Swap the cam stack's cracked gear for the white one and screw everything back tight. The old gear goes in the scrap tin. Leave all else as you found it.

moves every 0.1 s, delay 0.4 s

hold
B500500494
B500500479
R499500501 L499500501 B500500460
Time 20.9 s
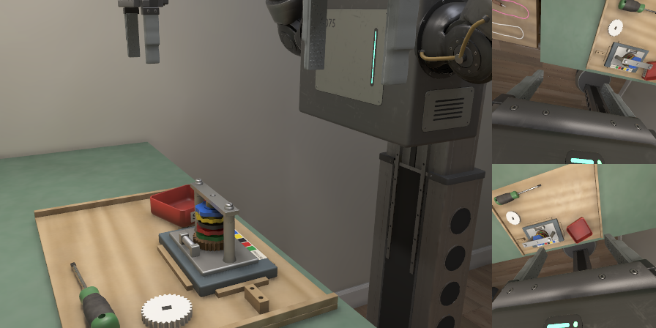C518 R456522459500600500455500589110e490438520 L525517367500600500455500589110e588445377

R498500503 B500500449
L497499503 B500500450
B500500461
B500500479
hold
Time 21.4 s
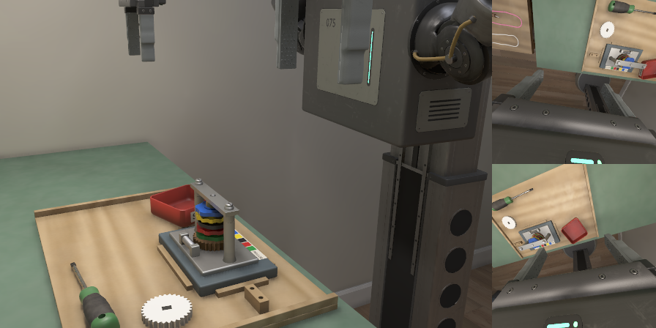C518 R452522471500600501464499593110e492438529 L511517373500600500464500593110e574445376

R502499496 L503501496
R501500498
L500500501
hold
hold
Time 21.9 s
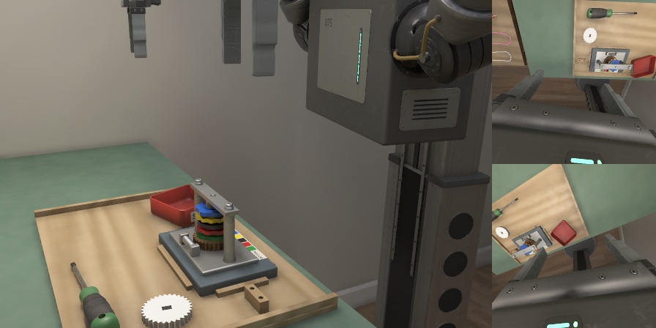C518 R450522481500600500472500596110e494438536 L501517378500600500472500596110e564445377

hold
hold
hold
hold
R497500510500507500500
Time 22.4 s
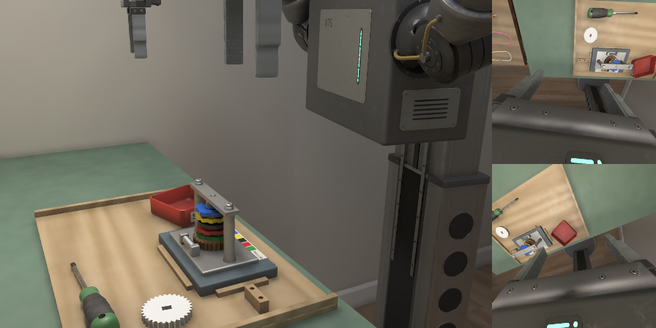C518 R450522481500600500472500596110e493438536 L501517379500600500472500596110e565445377

R494500520500515500500
R490500533500519500500
R487500543500518500500
R484500551500518500500
R483499554500518500500e491498540
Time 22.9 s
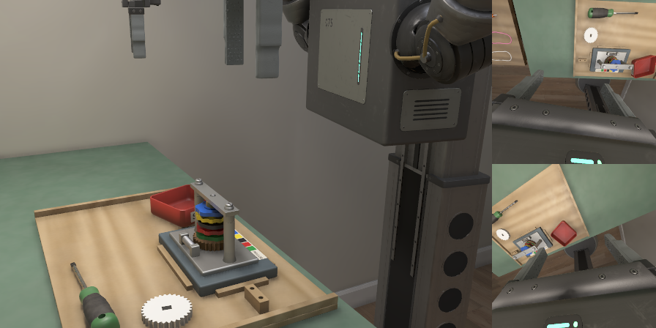C518 R449522485500600500481500598110e492438539 L502517378500600500472500596110e565445377

R483500555500518500500e486504544
R483500554500518500500e483509546
R485501547500518500500e483512540
R488500539501519500500e486512532
R492500526501519500500e490510521
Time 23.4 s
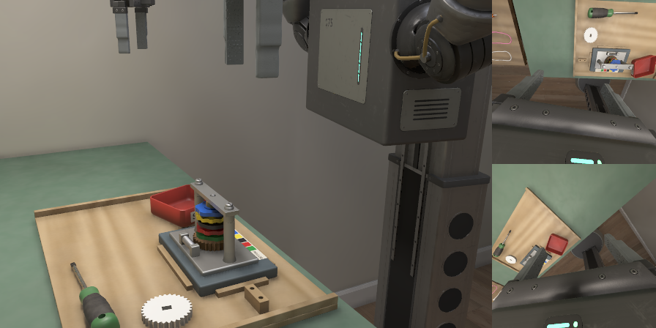C518 R441522510500600500514500599110e488437558 L502517379500600500472500596110e565445377

R495499515501517500500e492508513
R498499506500511500500
hold
hold
R500500500
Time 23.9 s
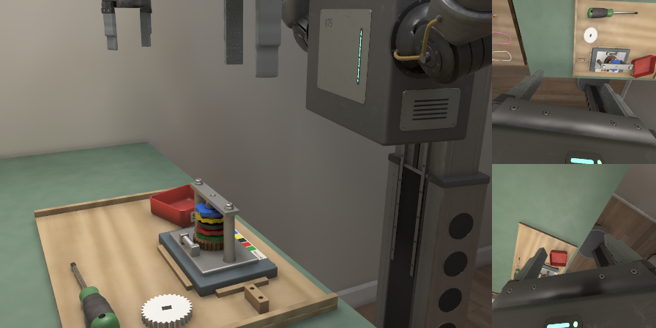C518 R435522528500600500545500589110e481442574 L501517379500600500472500596110e565445377

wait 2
L502501499501500500500
L505502498502501500500
L510504496503501500500
L514506494504502500500e514505493
L517508493506502500500e518506491
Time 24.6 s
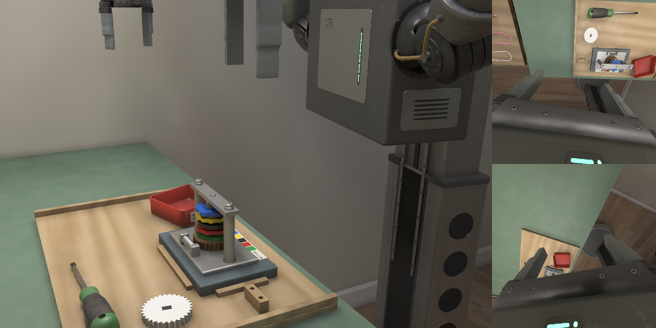C518 R435522528500600500548500588110e480443574 L502517378500600500472500596110e565445377

L520510493508503500500e520509488
L523513494510504500500e524513485
L526517496512505501500e527517483
L528520499514506502500e529521482
L530522502516507502500e531525481
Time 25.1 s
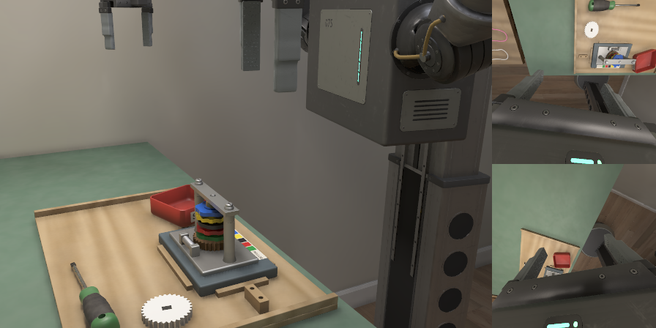C518 R435522528500600500548500588110e481443574 L508520376500600508474492596110e572448372

L530525507517509503500e531530480
L529528513519510504500e530535480
L528529519522512506500e529540480
L527530524523513508500e528545481
L523529524520513510500e526547483
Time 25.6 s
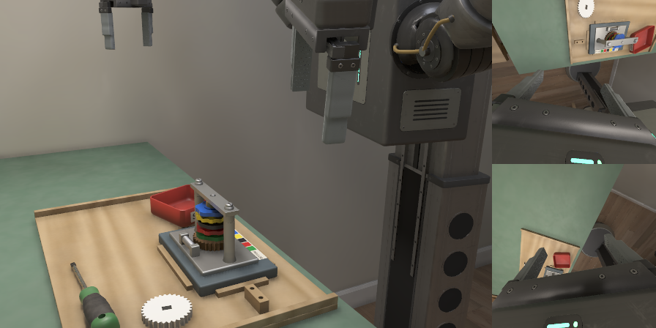C518 R435522528500600500548500588110e480443574 L522530375499595532485468594110e588460362

L516525518515511511500e522544487
L507519511510510514500e517539491
L500515509507510516500e513536493
L495512510507511518500e509536493
L492511512507512519500e502538494
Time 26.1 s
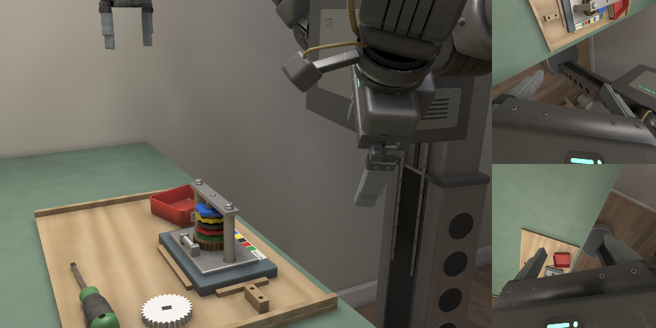C518 R435522528500600500548500588110e480443574 L535545386497577564511437577110e602483353

L489511514507514520500e497538493
L486510517506515520500e490537494
L483509521505517521500
L481506523504518521500
L480505525504519521500e473529495
